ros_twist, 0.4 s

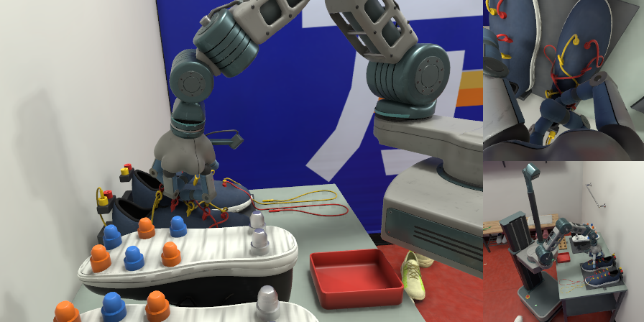R 475 374 113, 32 2 -95, -36 93 -10, 84, tips 0 -126 136, 7 0 132, 0 -24 98, -7 0 132. Base. Camera -122 708 433, 72 -60 -34, -66 -75 -7

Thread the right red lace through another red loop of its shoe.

twist: {linear: {x: -0.009, y: 0.027, z: -0.009}, angular: {x: 0.47, y: 0.21, z: 0.04}}
gripper: {position: 0.084}
thumb: {thumb_x: 0.000, thumb_y: 0.000, thumb_z: 0.000}
index: {index_x: 0.000, index_y: 0.000, index_z: 0.000}
middle: {middle_x: 0.000, middle_y: 0.000, middle_z: 0.000}
ring: {ring_x: 0.000, ring_y: 0.000, ring_z: 0.000}
cmd_vel: {linear: {x: 0.000, y: 0.000}, angular: {z: 0.000}}
